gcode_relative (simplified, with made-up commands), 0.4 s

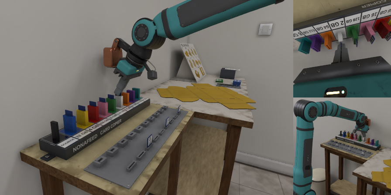R 774 -45 89, 50 1 -87, -1 100 1, 1. Camera 415 482 258, 41 -87 -29, -90 -44 4

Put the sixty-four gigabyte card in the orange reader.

G91 G1 X-0.2 Y-0.2 Z3.2 A0.0 B-0.2 C0.0 S15.9
